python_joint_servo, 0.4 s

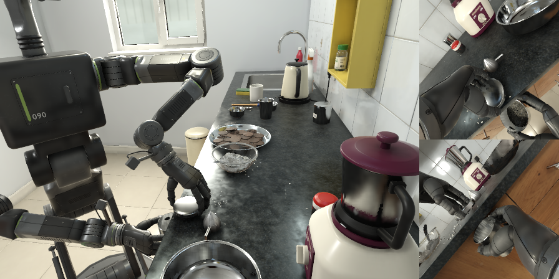R joints 17 6 -61 74 -132 -10 -122, 397 188 854, 3 100 -9, 100 -3 0, 68, tips 15 6 125, 21 88 125, 4 89 125, -12 90 121, -28 89 109. L joints 95 45 -119 119 -136 80 -61, 439 224 934, -1 -1 -100, -84 -54 1, 72, tips 15 -2 124, 22 -89 125, 4 -89 125, -13 -82 121, -28 -84 109. Torso joints 370. Camera 980 -40 1410, -76 50 -42, 57 82 -6
right.servo_j([0.301, 0.112, -1.069, 1.290, -2.309, -0.172, -2.123])
right.gripper.move(0.068)
right.move_thumb(0.015, 0.006, 0.125)
right.move_index(0.021, 0.088, 0.125)
right.move_middle(0.004, 0.089, 0.125)
right.move_ring(-0.012, 0.090, 0.121)
right.move_little(-0.028, 0.089, 0.109)
left.servo_j([1.650, 0.780, -2.085, 2.073, -2.366, 1.400, -1.064])
left.gripper.move(0.072)
left.move_thumb(0.015, -0.002, 0.124)
left.move_index(0.022, -0.089, 0.125)
left.move_middle(0.004, -0.089, 0.125)
left.move_ring(-0.013, -0.082, 0.121)
left.move_little(-0.028, -0.084, 0.109)
torso.move(0.370)

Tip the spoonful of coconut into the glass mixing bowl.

right.servo_j([0.301, 0.112, -1.069, 1.291, -2.309, -0.172, -2.123])
right.gripper.move(0.053)
right.move_thumb(0.016, 0.028, 0.123)
right.move_index(0.020, 0.076, 0.125)
right.move_middle(0.004, 0.083, 0.124)
right.move_ring(-0.012, 0.086, 0.121)
right.move_little(-0.028, 0.090, 0.109)
left.servo_j([1.650, 0.783, -2.086, 2.069, -2.370, 1.396, -1.068])
left.gripper.move(0.057)
left.move_thumb(0.016, -0.034, 0.122)
left.move_index(0.021, -0.071, 0.124)
left.move_middle(0.004, -0.080, 0.125)
left.move_ring(-0.013, -0.079, 0.121)
